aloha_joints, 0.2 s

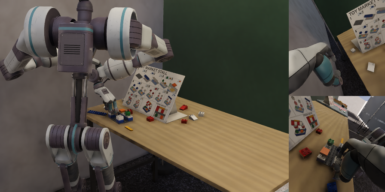R joints 88 17 -111 104 90 -99 -128, 422 -21 31, 8 -10 -99, -74 -67 1, 16, tips 25 33 133, 26 83 135, 9 56 78. L joints 58 44 -45 101 64 -66 3, 704 163 172, -10 -7 -99, -77 63 3, 24, tips 24 -27 133, 25 -89 135, 9 -55 92. Torso joints 523. Base. Camera -1552 -538 826, 94 15 -32, 16 -99 0
[1.013, 0.773, -0.783, 1.768, 1.124, -1.159, 0.047, 0.20, 0.024, -0.027, 0.133, 0.025, -0.089, 0.135, 0.009, -0.055, 0.092, 1.537, 0.289, -1.942, 1.809, 1.579, -1.721, -2.229, 0.13, 0.025, 0.033, 0.133, 0.026, 0.083, 0.135, 0.009, 0.056, 0.078, 0.523, 0.000, 0.000, 0.000]

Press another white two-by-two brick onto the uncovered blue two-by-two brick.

[1.013, 0.773, -0.784, 1.767, 1.124, -1.159, 0.046, 0.20, 0.024, -0.028, 0.134, 0.025, -0.089, 0.135, 0.009, -0.055, 0.092, 1.538, 0.290, -1.940, 1.810, 1.581, -1.722, -2.228, 0.13, 0.025, 0.033, 0.133, 0.026, 0.082, 0.134, 0.009, 0.056, 0.078, 0.523, 0.000, 0.000, 0.000]
